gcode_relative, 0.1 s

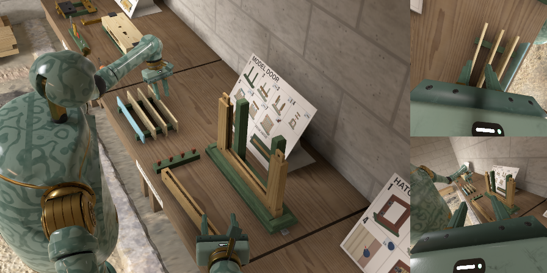R 387 -295 421, 17 97 -16, 99 -17 -1, 54. L 386 617 131, 12 -23 -97, -93 -37 -3, 30. Base. Camera 187 -1024 1323, 17 74 -65, 98 -22 0

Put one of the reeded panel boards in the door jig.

T2 G91 G1 X0.1 Y2.7 Z-4.1 A-0.3 B0.2 C-1.3 S29.7
